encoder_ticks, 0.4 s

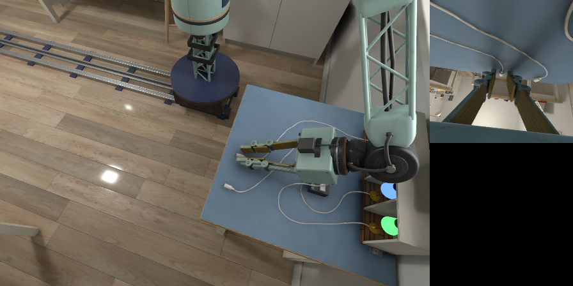R joints 47 78 56 -38 90 -33, 437 -752 27, -82 -1 -57, 2 -100 -1, 30. Torso joints 159. Base. Camera 431 -1031 629, -15 43 -89, 95 32 0
2588,2940,2682,1615,3070,1673,30,159,0,0,2048

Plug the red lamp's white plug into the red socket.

2588,2939,2685,1615,3067,1675,0,159,0,0,2048
